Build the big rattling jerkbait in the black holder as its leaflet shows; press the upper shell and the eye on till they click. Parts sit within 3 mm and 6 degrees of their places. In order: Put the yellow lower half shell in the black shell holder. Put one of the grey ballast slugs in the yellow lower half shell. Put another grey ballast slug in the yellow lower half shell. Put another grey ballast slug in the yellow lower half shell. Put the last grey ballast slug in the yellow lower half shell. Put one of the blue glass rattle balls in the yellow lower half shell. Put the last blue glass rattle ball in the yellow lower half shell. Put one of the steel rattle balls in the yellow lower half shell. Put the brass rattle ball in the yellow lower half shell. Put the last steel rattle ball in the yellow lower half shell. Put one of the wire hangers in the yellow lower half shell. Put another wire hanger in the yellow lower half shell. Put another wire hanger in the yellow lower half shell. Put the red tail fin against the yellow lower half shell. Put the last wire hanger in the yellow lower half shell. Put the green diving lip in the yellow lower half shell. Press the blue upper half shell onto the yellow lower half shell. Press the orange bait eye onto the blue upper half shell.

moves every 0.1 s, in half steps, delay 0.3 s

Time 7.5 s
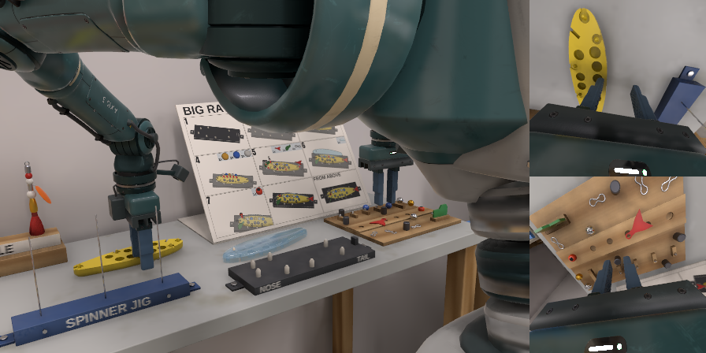C513 R565576499500600501407500463021e625525455 L444581441498600504548504412048e435487375

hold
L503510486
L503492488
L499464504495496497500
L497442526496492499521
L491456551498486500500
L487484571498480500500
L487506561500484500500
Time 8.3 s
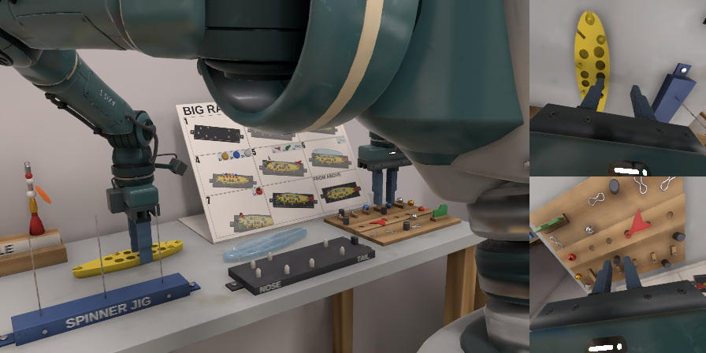C513 R564576500500600500407500463021e625525455 L444576441500600501550501413048e435486374

L494512540500490500500
L496510518
hold
hold
hold
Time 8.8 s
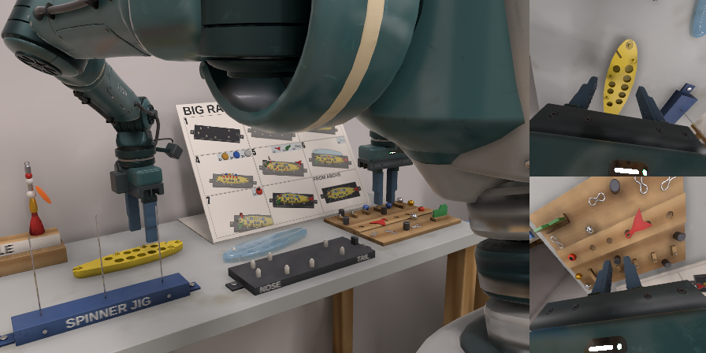C513 R564575500500600500407500463021e625525455 L442574455501600500560499420069e442489384

L501504494
L504512489502500500500
L504522491
L503528495
L502534498
L500534500
